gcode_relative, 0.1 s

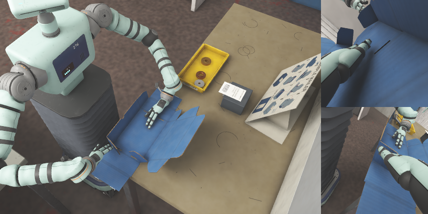R 334 -244 944, -23 2 -97, 16 99 -2, 24, tips 47 87 62, 22 121 81, 5 128 87. L 408 108 864, -6 -31 -95, -9 95 -30, 25, tips 46 -87 62, 22 -121 81, 4 -130 84. Base. Camera 816 -519 2063, -29 48 -83, 85 52 0

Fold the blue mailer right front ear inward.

T1 G91 G1 X2.5 Y11.4 Z5.4 A-3.1 B1.8 C0.9 S25.1
T2 G91 G1 X0.4 Y0.1 Z-0.2 A0.0 B0.0 C0.0 S10.7
